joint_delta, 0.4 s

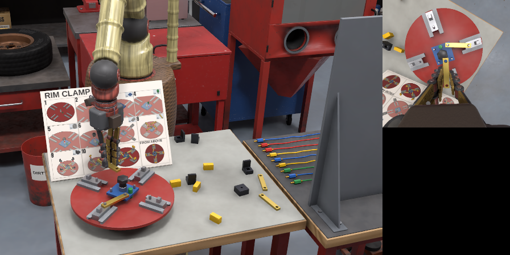R joints 24 25 28 80 1 48 -50, 611 -259 164, 0 1 -100, 42 -91 -1, 15. Torso joints 312. Base. Camera 2006 -618 1041, -81 36 -47, 39 92 4

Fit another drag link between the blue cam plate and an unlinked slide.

R512546512475495463529492 B500500500
